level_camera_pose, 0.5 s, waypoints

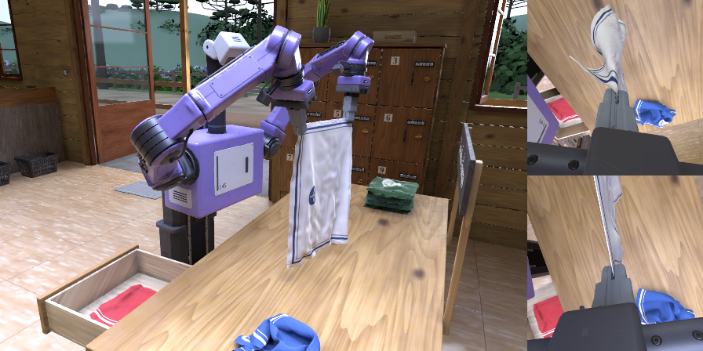R 96 152 921, 27 90 35, 80 -1 -59, 2. L 268 152 1152, -8 99 -12, 53 -6 -85, 2. Base. Camera 1414, 1 29 96, 100 -2 0
R524538480527590535580499441002 L567538538492599488553494415002 B500500500

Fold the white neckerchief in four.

R524538480527590535580499440000 L569538540492599489553495415005
